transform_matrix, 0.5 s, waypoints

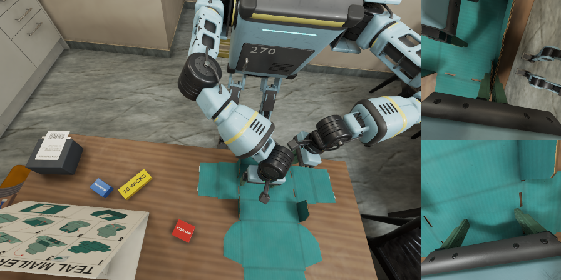R 566 -27 815, 0 0 -100, 4 -100 0, 100. L 478 84 848, 7 -22 -97, -100 -6 -6, 7. Base. Camera 782 -209 1497, -48 -1 -87, -10 99 4
right matrix: 0.999 0.036 -0.001 0.566 0.036 -0.999 0.000 -0.027 -0.001 0.000 -1.000 0.815; gripper: 0.100
left matrix: 0.045 -0.997 0.068 0.478 -0.974 -0.059 -0.220 0.084 0.223 -0.057 -0.973 0.848; gripper: 0.007
base: 0.000 0.000 0.000

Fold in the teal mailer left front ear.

right matrix: 0.999 0.034 -0.004 0.566 0.034 -0.999 0.000 -0.028 -0.004 0.000 -1.000 0.804
left matrix: 0.016 -0.991 0.136 0.474 -0.975 -0.046 -0.219 0.105 0.223 -0.129 -0.966 0.861; gripper: 0.068
